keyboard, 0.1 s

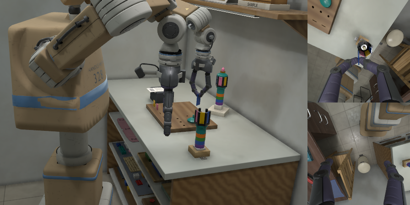R 49 347 853, 0 100 0, 1 0 100, 126, tips 0 -74 146, 0 74 147. L 205 434 1352, 0 100 0, 76 0 -65, 0, tips 0 7 145, 0 -7 146. Base. Camera 701, 2 34 94, 100 -5 0

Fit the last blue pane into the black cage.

L> d1 f5 w1
